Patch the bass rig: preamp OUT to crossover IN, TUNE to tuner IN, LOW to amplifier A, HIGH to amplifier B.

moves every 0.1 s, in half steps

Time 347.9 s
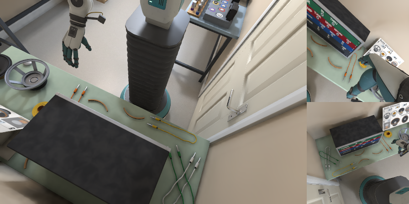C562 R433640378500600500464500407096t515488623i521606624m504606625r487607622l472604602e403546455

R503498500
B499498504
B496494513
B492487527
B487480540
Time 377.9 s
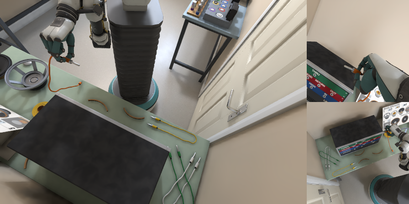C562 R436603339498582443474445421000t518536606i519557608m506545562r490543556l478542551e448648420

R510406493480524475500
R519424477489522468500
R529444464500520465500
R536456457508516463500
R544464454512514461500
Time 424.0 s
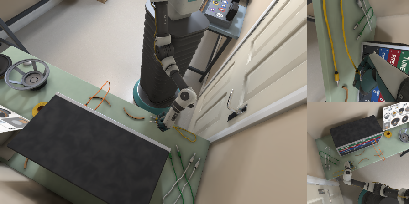C562 R528691318429570508506518402003t518534606i518558608m507545563r490543556l478542551e533652411

R462442505509458511500
R439428500506458511500
R425420495504458507500
R423424488507458507500
R433438486511458505500
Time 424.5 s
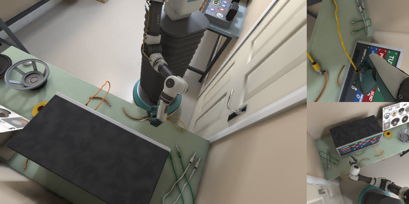C562 R513675316425565487537525411003t518534606i518558608m507545563r490543556l478542551e516655415

R447456483516458507500
R460468481517458505500
R468480481520460505500
R473482482520462505500
R475484482520462505500t501513494i503487492m500501499
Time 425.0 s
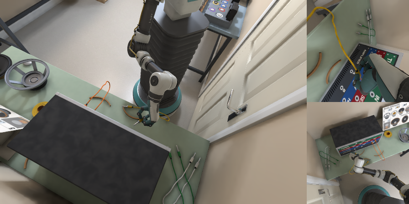C562 R504670311429565472562539432003t518534606i518558608m507545563r490543556l478542551e497650410

R477486484520462502500t501512495i502488493
R480486486520462502500
R483488489517466502500t501513494i503487492
R488488492513472501500t501512494
R491488495510478501500
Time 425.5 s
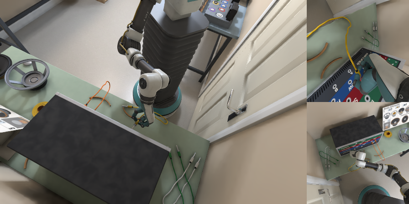C562 R500668307437568463576548457003t518534607i518558608m507546562r490543556l478542551e486642405

R494490497508484500500
R496492499506488500500
hold
hold
hold
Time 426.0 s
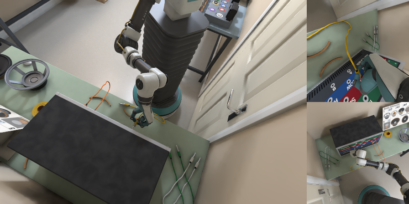C562 R499667307439569461579550464003t518534607i518558608m507546562r490543556l478542551e482639403

hold
R498498496503496500500
R497498489503494500500
R494498486
R495498487
R495496487
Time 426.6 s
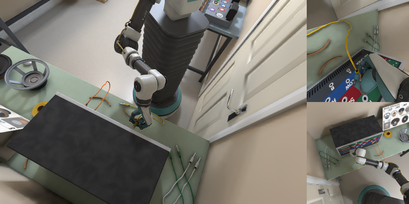C562 R498667304440570460580550467003t518534607i518558608m507546562r490543556l478542551e482638401

R497496489499498501500
R497496492490496505500
R498496496482492508500
R500494497482492508500
hold
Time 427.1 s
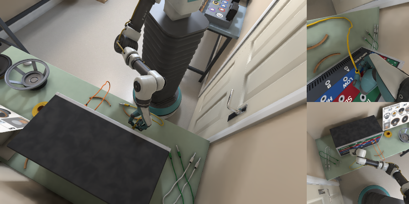C562 R497667302439564452580550466003t518534607i518558608m507546562r490543556l478542551e482639403

hold
hold
hold
hold
hold
hold
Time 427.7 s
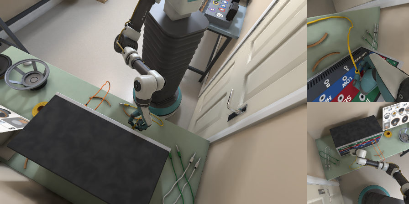C562 R497667302439563451580550466003t518534607i518558608m507546562r490543556l478542551e482639403

hold
R500496497
R497496492
R495496487
R494496486t500513493
R491498483t500515491i503484490
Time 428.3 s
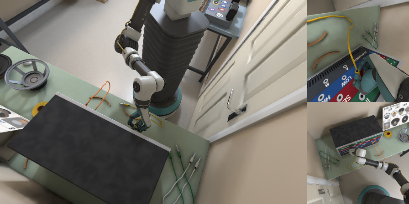C562 R496666300439563451580550466003t519534607i518558608m507546562r490543556l478542551e483639402

R491498483t501518489i504482488
R493498487t501520488i504480486
Rt501522486i504479485
Rt501524484i505477483
hold
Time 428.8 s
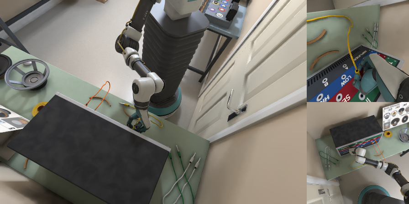C562 R496667299440563451580550466003t519534606i519558608m507546562r490543556l478542551e483639401

hold
R499498499t500513493i502487493
R502498504t500500499i500499500
R503498508t500497500i499502500
R505498513t500495502i498504500
